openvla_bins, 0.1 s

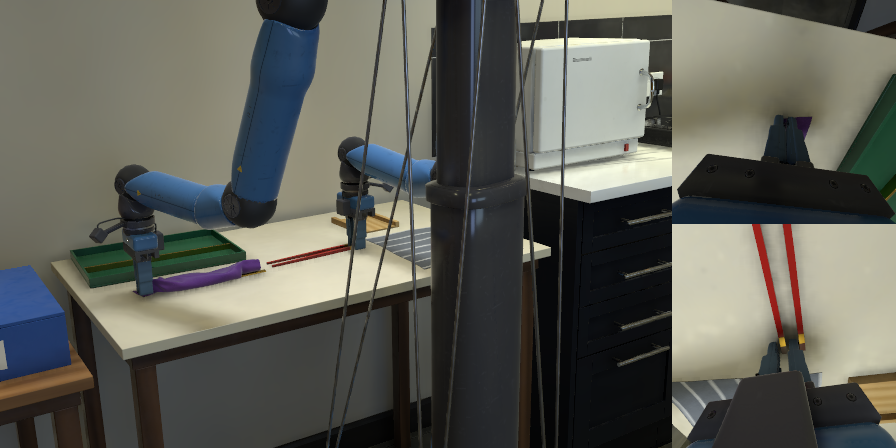R 51 46 1953, 4 97 26, -55 -20 81, 16. L -399 133 1675, 3 97 26, -49 -21 85, 5. Base. Camera 568, -4 -96 -26

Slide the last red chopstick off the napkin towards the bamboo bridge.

128 128 128 128 128 128 57 128 128 128 128 128 128 87 128 128 128
